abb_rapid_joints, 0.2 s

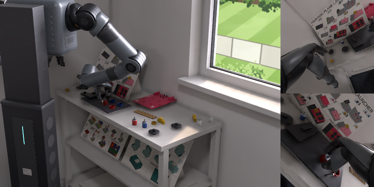R joints 16 47 -80 111 -15 -80 108, 389 -145 39, 2 -6 -100, 94 -35 5, 32, tips 17 23 123, 26 71 125, 6 71 125, -13 42 59. L joints -16 31 -23 136 13 -72 15, 419 180 194, 0 0 -100, -94 34 0, 96, tips 17 13 122, 29 -106 123, 6 -107 125, -18 -107 121. Torso joints 771. Base. Camera -1542 -1036 849, 89 31 -34, 33 -94 0
T_ROB_R: MoveAbsJ [15.8,47.1,-79.8,111.0,-15.0,-80.0,108.4], vmax, fine, tool0;
T_ROB_R: g_MoveTo 31.8;
T_ROB_R: Set_thumb [16.7,22.5,123.3];
T_ROB_R: Set_index [25.7,70.6,124.6];
T_ROB_R: Set_middle [5.6,70.9,124.7];
T_ROB_R: Set_ring [-13.4,42.1,59.3];
T_ROB_L: MoveAbsJ [-15.6,31.1,-22.9,136.4,13.4,-71.6,15.1], vmax, fine, tool0;
T_ROB_L: g_MoveTo 96.0;
T_ROB_L: Set_thumb [16.9,12.7,121.9];
T_ROB_L: Set_index [29.1,-106.0,123.5];
T_ROB_L: Set_middle [5.6,-107.0,124.6];
T_ROB_L: Set_ring [-18.0,-107.0,121.0];
Set_torso [771.4];
Set_base [0.0,0.0,0.0];

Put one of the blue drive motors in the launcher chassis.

T_ROB_R: MoveAbsJ [15.8,47.2,-79.7,111.2,-15.0,-80.1,108.3], vmax, fine, tool0;
T_ROB_R: g_MoveTo 33.9;
T_ROB_R: Set_thumb [16.8,21.5,123.3];
T_ROB_R: Set_index [26.1,71.4,124.6];
T_ROB_R: Set_middle [5.6,71.9,124.7];
T_ROB_R: Set_ring [-13.4,41.2,64.2];
T_ROB_L: Set_thumb [16.8,12.6,122.0];
T_ROB_L: Set_middle [5.6,-106.9,124.6];
